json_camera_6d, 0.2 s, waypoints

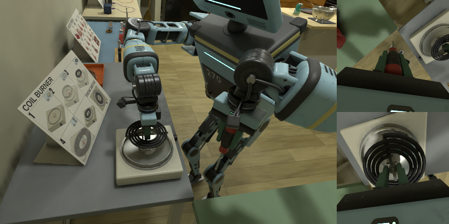R -79 79 762, -8 77 64, -19 -64 75, 21. L 154 75 548, -8 76 64, -75 -47 46, 29. Base. Camera 681, 8 -76 -64
{"right": {"position": [-0.079, 0.079, 0.762], "rotation": [-0.978, 0.065, -0.196, -0.192, -0.638, 0.746], "gripper": 0.021}, "left": {"position": [0.154, 0.075, 0.548], "rotation": [-0.653, 0.446, -0.612, -0.753, -0.467, 0.463], "gripper": 0.029}, "base": [0.000, 0.000, 0.000]}

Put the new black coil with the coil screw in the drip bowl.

{"right": {"position": [-0.079, 0.097, 0.766], "rotation": [-0.978, 0.062, -0.199, -0.193, -0.634, 0.749], "gripper": 0.000}, "left": {"position": [0.155, 0.074, 0.548], "rotation": [-0.654, 0.446, -0.612, -0.753, -0.468, 0.463], "gripper": 0.000}, "base": [0.000, 0.000, 0.000]}
